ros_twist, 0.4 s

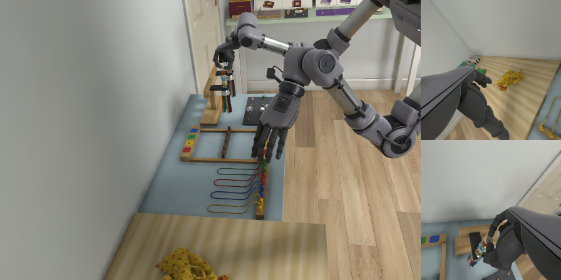R 618 -400 244, 16 14 -98, 57 -82 -2, 4, tips 16 32 108, 22 58 110, 5 44 64, -12 42 57, -28 39 52. L 560 266 330, 9 0 -100, -67 -74 -7, 96, tips 15 12 123, 26 -105 124, 5 -106 125, -16 -106 122, -40 -102 103. Base. Camera 712 1066 934, 0 -82 -58, -99 8 -11

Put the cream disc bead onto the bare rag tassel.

right_twist: {linear: {x: 0.000, y: 0.000, z: -0.007}, angular: {x: 0.00, y: 0.00, z: 0.00}}
right_gripper: {position: 0.000}
right_thumb: {thumb_x: 0.000, thumb_y: 0.000, thumb_z: 0.000}
right_index: {index_x: 0.000, index_y: 0.000, index_z: 0.000}
right_middle: {middle_x: 0.000, middle_y: 0.000, middle_z: 0.000}
right_ring: {ring_x: 0.000, ring_y: 0.000, ring_z: 0.000}
right_little: {little_x: 0.000, little_y: 0.000, little_z: 0.000}
left_twist: {linear: {x: 0.000, y: 0.000, z: 0.000}, angular: {x: 0.00, y: 0.00, z: 0.00}}
left_gripper: {position: 0.096}
left_thumb: {thumb_x: 0.000, thumb_y: 0.000, thumb_z: 0.000}
left_index: {index_x: 0.000, index_y: 0.000, index_z: 0.000}
left_middle: {middle_x: 0.000, middle_y: 0.000, middle_z: 0.000}
left_ring: {ring_x: 0.000, ring_y: 0.000, ring_z: 0.000}
left_little: {little_x: 0.000, little_y: 0.000, little_z: 0.000}
cmd_vel: {linear: {x: 0.000, y: 0.000}, angular: {z: 0.000}}
